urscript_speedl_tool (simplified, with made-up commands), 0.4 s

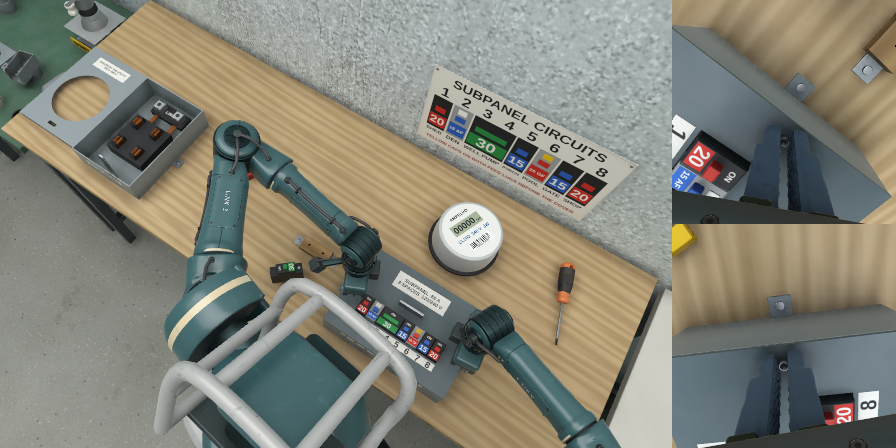R 278 1068 200, 0 100 -1, -47 -1 -88, 8. L 54 1068 351, -1 100 0, 13 0 99, 8. Base. Camera 1977, 1 91 42, 100 -1 0

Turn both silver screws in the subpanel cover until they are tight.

right: speedl(in_tool([0.001, 0.002, 0.000, 0.01, -0.01, 0.03]), a=5)
right: rq_move(202)
left: speedl(in_tool([0.000, -0.001, 0.000, 0.00, 0.00, 0.05]), a=5)
left: rq_move(202)
set_base([0.000, 0.000, 0.000])
